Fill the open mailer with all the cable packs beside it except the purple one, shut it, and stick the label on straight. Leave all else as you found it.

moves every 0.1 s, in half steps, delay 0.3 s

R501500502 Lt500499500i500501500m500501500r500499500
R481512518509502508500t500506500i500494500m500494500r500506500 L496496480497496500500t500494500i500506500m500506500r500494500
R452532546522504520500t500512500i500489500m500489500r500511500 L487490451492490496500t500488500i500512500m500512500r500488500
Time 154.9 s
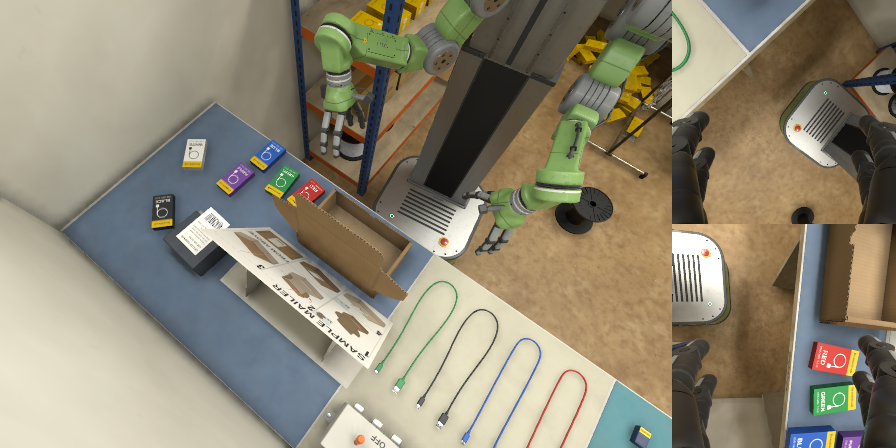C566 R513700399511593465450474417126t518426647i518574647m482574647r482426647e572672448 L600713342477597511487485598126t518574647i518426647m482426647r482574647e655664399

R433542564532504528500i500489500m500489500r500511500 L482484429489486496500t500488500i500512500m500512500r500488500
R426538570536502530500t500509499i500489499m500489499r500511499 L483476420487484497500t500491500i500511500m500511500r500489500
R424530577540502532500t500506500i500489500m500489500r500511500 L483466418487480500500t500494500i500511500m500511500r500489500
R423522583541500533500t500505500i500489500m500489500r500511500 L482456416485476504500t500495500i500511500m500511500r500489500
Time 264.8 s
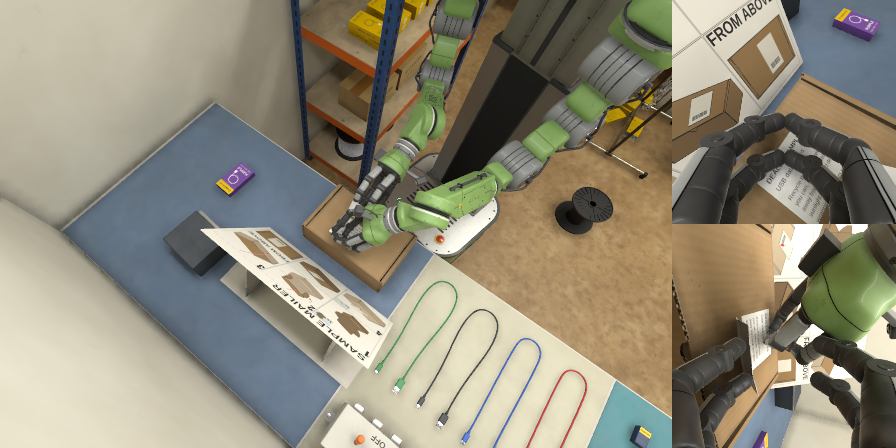C566 R526702350441534427479406474055t518462647i518533647m482532646r482463647e585712463 L511711333429570508512500599000t519507646i518494646m482494645r482507645e616689369

Rr500508500
Rr500505500
hold
hold
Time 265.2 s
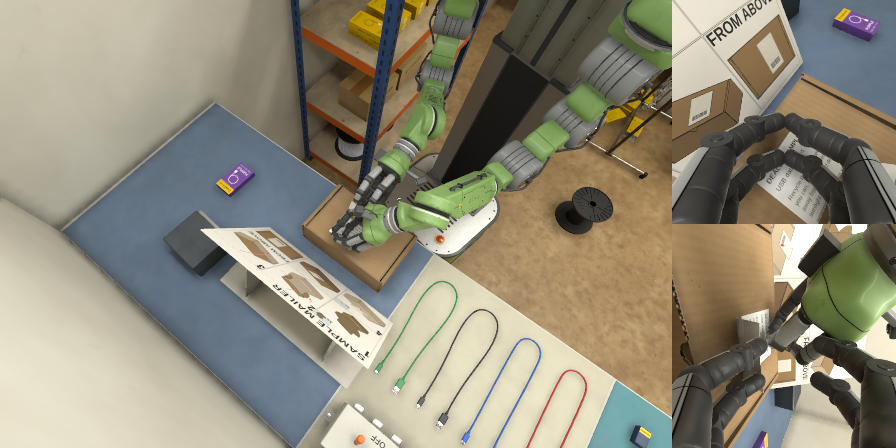C566 R526702350441534427479406474038t518479647i518533647m482532646r482475647e585712463 L511711333429570508512500599000t519507646i518494646m482494645r482507645e616689369

hold
R508498509
R516496521 Lm500500499
R520494525
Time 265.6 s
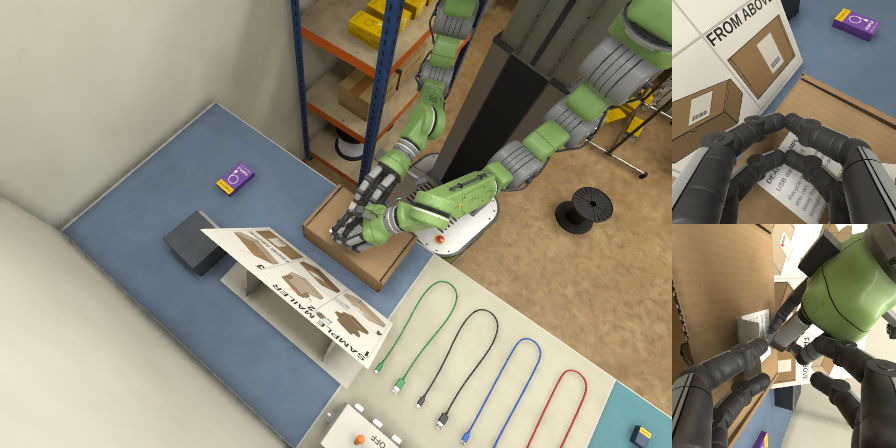C566 R526702350441534427479406474038t518479647i518533647m482532646r482479647e585712463 L511711333429570508512500599000t519507646i518494646m482494645r482507645e616689369

R520492525
R522494526 Li500504498m500501500
R522494526 Lr500499500
R515496518
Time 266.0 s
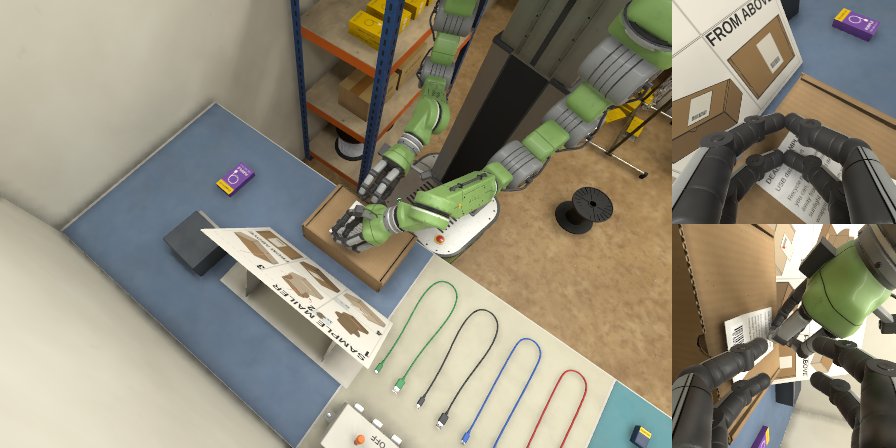C566 R530701355441534427479406474038t518479647i518533647m482532646r482479647e586712468 L511711333429570508512500599000t519507646i518494646m482493644r482507645e616689369

R505498507
hold
R500500500
R500498504
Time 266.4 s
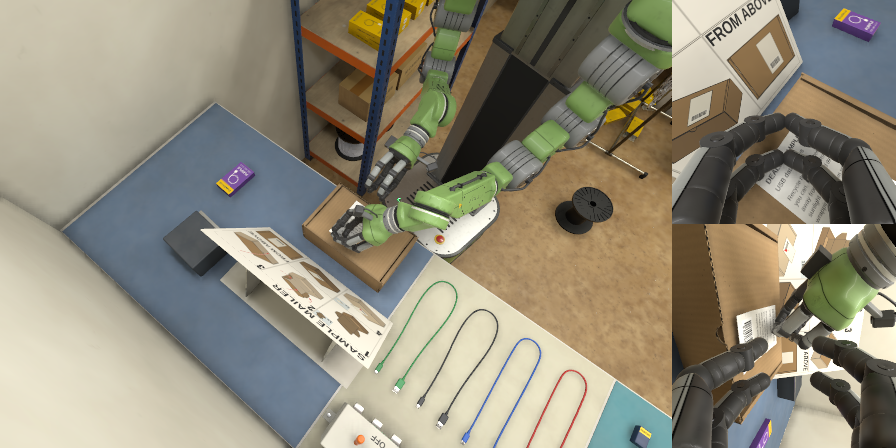C566 R533700359441534427479406474038t518479647i518533647m482532646r482479647e587711472 L511711333429570508512500599000t519507646i518494646m482494644r482507645e616689369

R488490530
R474482557 L502508501
R462472570 L506494506
R452466572500500500500 L511478513
R443462567 L520474530
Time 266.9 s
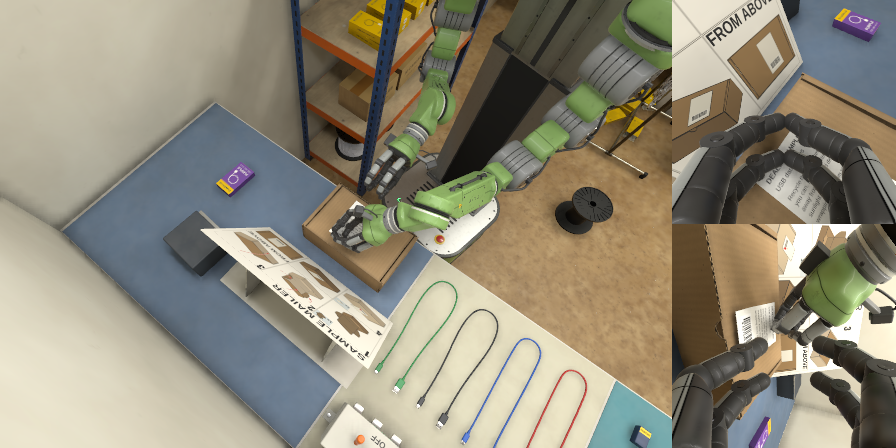C566 R532699361441534427479406473038t518479647i518533647m482532646r482479647e588711474 L511711333429570508512500599000t519507646i518494646m482494644r482507645e616689369

R440460560 L531486543
R446462550 L527506538m500502500r500498500
R457470540 L516518525r500497500
R474484522 L507522511m500503499r500497499
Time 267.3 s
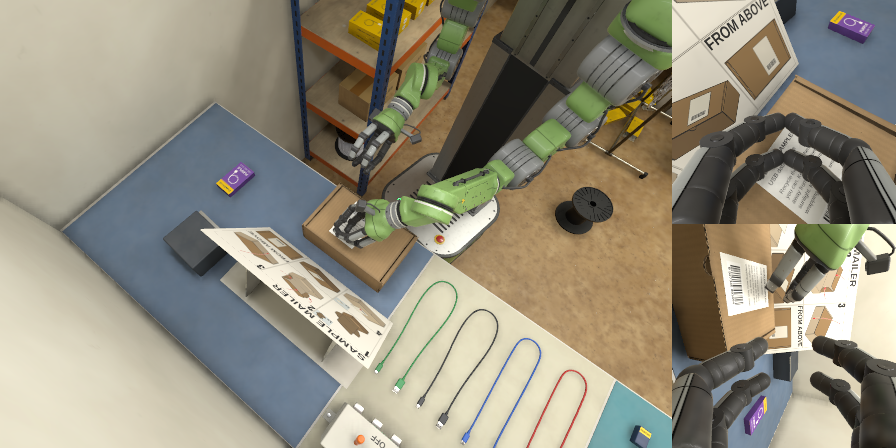C566 R520692378442534426478406473038t518479647i518533647m482532646r482479647e594709478 L514708337430571508512500599000t519507646i518494646m482493645r482507645e620689373

R492494507 L502520501
L502512501
L503506502
L506492506
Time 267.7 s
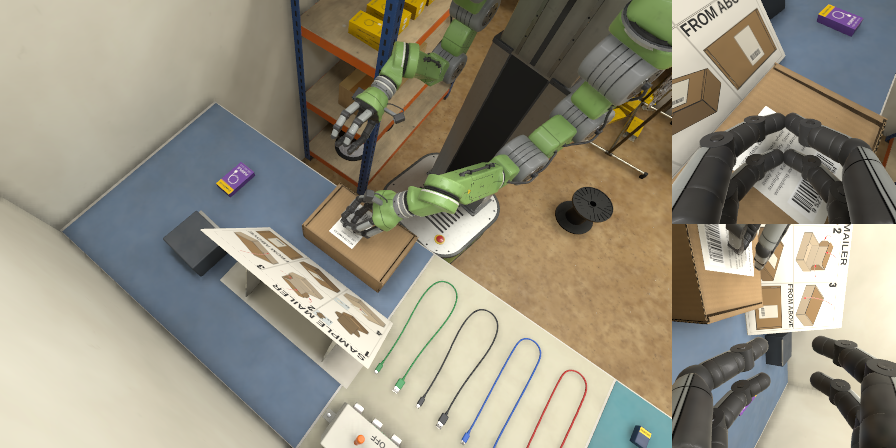C566 R512687384441534427479406473038t518479647i518533647m482532646r482479647e594708475 L517711342430571508512500599000t519507646i518494646m482493645r482507646e623692375

L510478510
L522474526
L533486539
L528506535m500503499
